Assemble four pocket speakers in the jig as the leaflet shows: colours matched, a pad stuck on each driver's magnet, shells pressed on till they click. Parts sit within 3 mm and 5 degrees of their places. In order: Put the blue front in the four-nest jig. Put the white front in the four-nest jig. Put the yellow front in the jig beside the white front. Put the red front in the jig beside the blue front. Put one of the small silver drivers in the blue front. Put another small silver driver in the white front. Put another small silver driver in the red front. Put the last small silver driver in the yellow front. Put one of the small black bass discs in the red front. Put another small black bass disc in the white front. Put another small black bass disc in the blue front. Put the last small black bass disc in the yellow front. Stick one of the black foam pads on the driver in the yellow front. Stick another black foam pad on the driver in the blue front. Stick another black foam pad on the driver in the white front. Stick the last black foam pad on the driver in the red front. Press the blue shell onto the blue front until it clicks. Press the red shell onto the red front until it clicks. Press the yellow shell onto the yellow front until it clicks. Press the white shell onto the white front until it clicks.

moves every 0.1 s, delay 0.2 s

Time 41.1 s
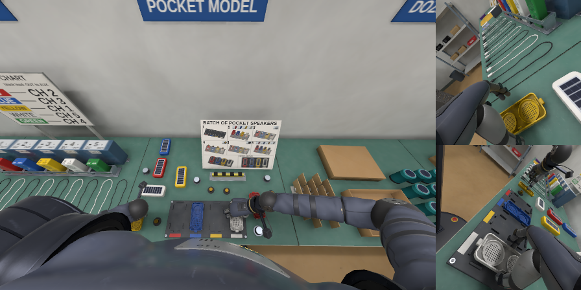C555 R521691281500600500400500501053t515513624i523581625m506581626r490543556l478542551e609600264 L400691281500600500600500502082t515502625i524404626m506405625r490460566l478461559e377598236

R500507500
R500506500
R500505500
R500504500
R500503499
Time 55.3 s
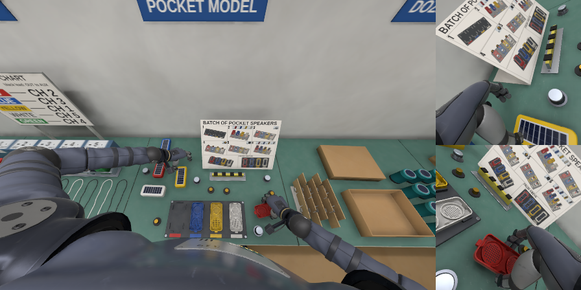C555 R560692289500600500475500597053t515511624i523579626m506579626r490543556l478541551e616607214 L450681345500600500429500430069t515496624i524411625m506411625r490460566l479460559e383583291

hold
R500504501500499501500
R500508502
R500509501
R500507500499500500500
R500506500
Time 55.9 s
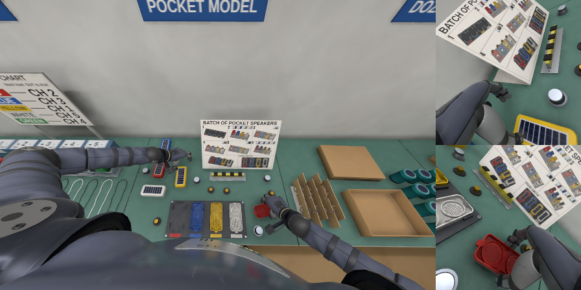C555 R560694290500600500474500597053t515511624i523579626m506579626r490543556l478541551e615608214 L450681345500600500429500430069t515496624i524411625m506411625r490460566l479460559e383583291

R500505500
R500504500
R500503500
hold
hold
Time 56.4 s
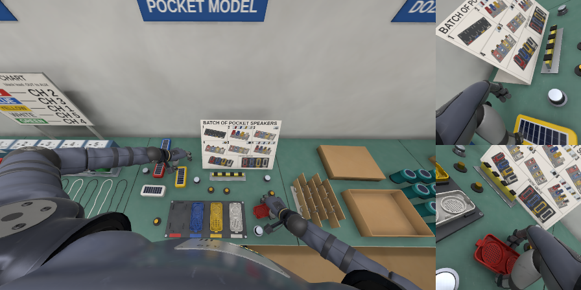C555 R560697290500600499474500597053t515511624i523579626m506579626r490543556l478541551e614609215 L450681345500600500429500430069t515496624i524411625m506411625r490460566l479460559e383583291

Rt501518498i500492499m499491498
R500499500t500506500i500497500m500497500
R500498500t500499500i500501500m500501500
R500496500t500498500i500502500m500502500
R500492499t500497500i500503500m500503500
R500488499t500496500i500504500m500504500
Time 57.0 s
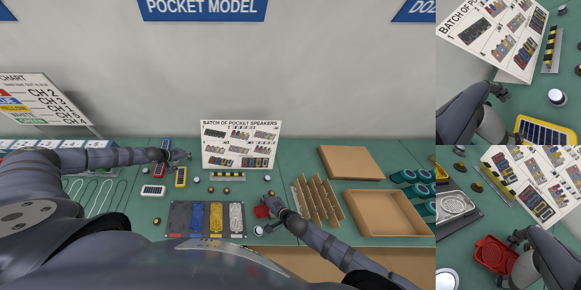C555 R560697290500600499474500597057t515509624i524580626m506580626r490543556l478541551e614608215 L450681345500600500429500430069t515496624i524411625m506411625r490460566l479460559e383583291

R500487499t500490500i500512500m500512500r500500503l500500503
R500488499500501500500t500491500i500513500m500513500r500499504l500499503
R500492499r500498507l501498506
Rl500499504
Rr500501503
